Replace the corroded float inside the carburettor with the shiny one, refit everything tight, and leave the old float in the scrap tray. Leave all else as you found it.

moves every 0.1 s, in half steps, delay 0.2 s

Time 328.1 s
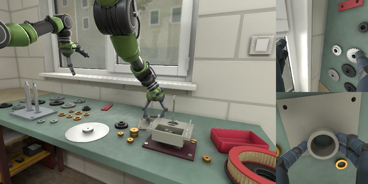C513 R522575431497600493401498510053t500465645i512535647m488535646e484474366 L413511481528572563468569435126t500575645i512426647m488426647e375485380

R499484497
R499470497t500498500
R499442497
R497416496t500498500
R501396489500502500500t500498501
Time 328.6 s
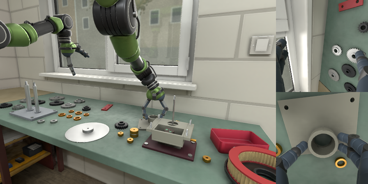C513 R522572431497600492401498510057t500463645i512537646m488538646e483476363 L413512481528572563468569435126t500575645i512426647m488426647e375485380

R507392479500504500500
R521408454502508501500
R532430429503512499500
R543458402503516499500
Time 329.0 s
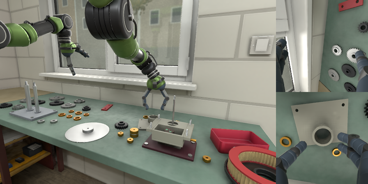C513 R522558430497600493401498511059t500461645i512537646m488538646e482479356 L413511481528572563468569435126t500575645i512426647m488426647e375485380

R547476386504520497500
R542490375504522497500
R531496369504524497500
R514500366504524497500
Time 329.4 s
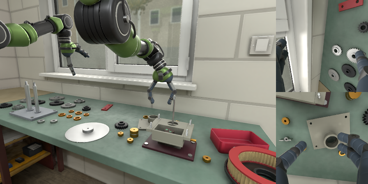C513 R528549416497600495402498519059t500461646i512537646m488538646e480483343 L413512481528572563468569435126t500575645i512426647m488426647e375485380

R498500367505524496500
R486502369503522495500
R477506376503520495500
R479522397502518496500
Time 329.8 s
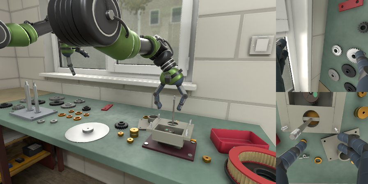C513 R532549395498600498405499532059t500461646i512537646m488538646e474486326 L413511481528572563468569435126t500575645i512426647m488426647e375485380

R482538421501514498500
R488546455
R493542476500504500500
R498528492
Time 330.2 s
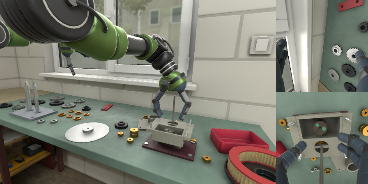C513 R529553376500600500410500543059t500461646i512537646m488538646e465486312 L413511481528572563468569435126t500575645i512426647m488426647e376485380

R498514495
R499504497
hold
hold
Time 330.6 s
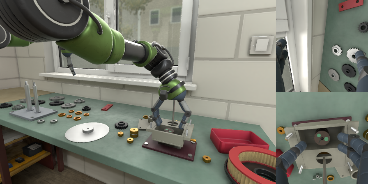C513 R529558374500600500410500544059t500461646i512537646m488538646e465485312 L413511482528572563468569435126t500575645i512426647m488426647e376485380

hold
R498504499t500505500i500495500m500495500
R499508497
R499516497t500505500i500495500
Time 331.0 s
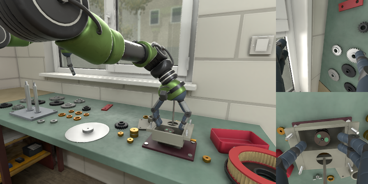C513 R528558374500600500410500544058t500462646i512537647m488537646e465485312 L413511481528572563468569435126t500575645i512426647m488426647e375485380

R499520497t500505500i500495500m500495500
R499522497t500505500i500495500m500495500
R499522497t500505500i500495500m500495500
R498518499t500505500i500495500m500495500
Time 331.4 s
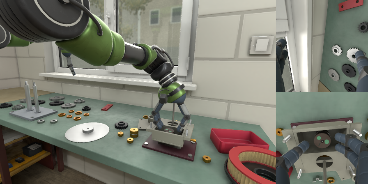C513 R528561374500600500410500544048t500467646i512532647m488532646e465485312 L413511481528572563468569435126t500575645i512426647m488426647e376485380

R498512499t500506500i500495500m500495500
Rt500506500i500495500m500495500
Rt500506500i500495500m500495500
Rt500506500i500495500m500495500
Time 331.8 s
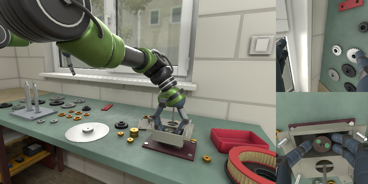C513 R528564374500600500410500544036t500473646i512526647m488526646e465486312 L413511481528572563468569435126t500575645i512426647m488426647e376485380

Rt500500499i500495500m500495500
Rt500503499i500498500m500499500
Rt500507498i500496499m500497499
Rt500511497i500495498m500495498
R501498498m500494498
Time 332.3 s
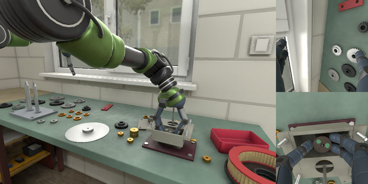C513 R528564374500600500410500544031t500475646i512522647m488523647e465486312 L413511481528572563468569435126t500575645i512426647m488426647e375485380

R501488498t500511497i500493498m500493498
R498472499t500510497
R499446497
R502426496
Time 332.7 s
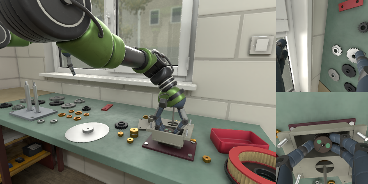C513 R528563374500600500410500544029t500477645i512523647m488523646e465486312 L413511481528572563468569435126t500575645i512426647m488426647e376485380

R517426494500496500500
R535442490500494500500
R565468486500490500500
R593490481500486500500
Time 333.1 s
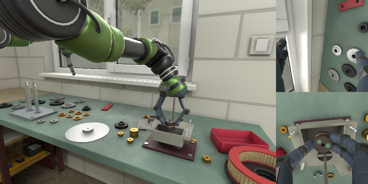C513 R530552373500600500410500543028t500477645i512523647m488523646e464485311 L413511481528572563468569435126t500575645i512426647m488426647e375485380

R615506479500482500500
R626514478501480498500
R630516487499480497500
R632516497499480497500
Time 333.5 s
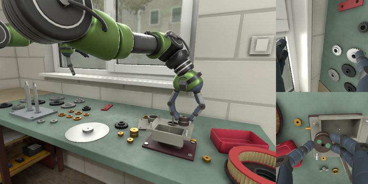C513 R542550371499600500407499536028t500477645i512523647m488523646e466486316 L413511481528572563468569435126t500575645i512426647m488426647e375485380

R632514513499478497500
R630514526501478498500
R627514538501480498500
R620514543501480498500
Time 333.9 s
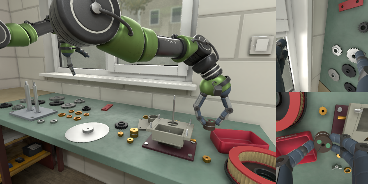C513 R567553371500600500403500524028t500477645i512523647m488523646e482485328 L413511481528572563468569435126t500575645i512426647m488426647e375485380

R603520541501484498500
R580526533501486498500
R550530521
R526530510
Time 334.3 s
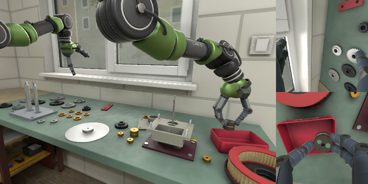C513 R586557378500600500401500513028t500477645i512523647m488523646e499481338 L413511481528572563468569435126t500575645i512426647m488426647e375485380

R509520505
R500510500
hold
hold
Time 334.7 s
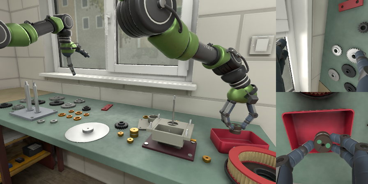C513 R592562381500600500401500510028t500477645i512523647m488523646e503478340 L413511481528572563468569435126t500575645i512426647m488426647e375485380

hold
hold
R501496487
R502496476
R502512467
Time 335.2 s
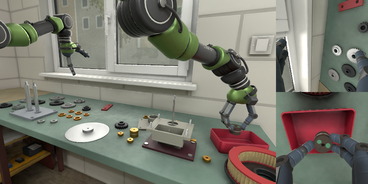C513 R591562381500600500401500510028t500477645i512523647m488523646e503479340 L413511481528572563468569435126t500575645i512426647m488426647e375485380

R503530470
R501550478
R501560489
R499554497
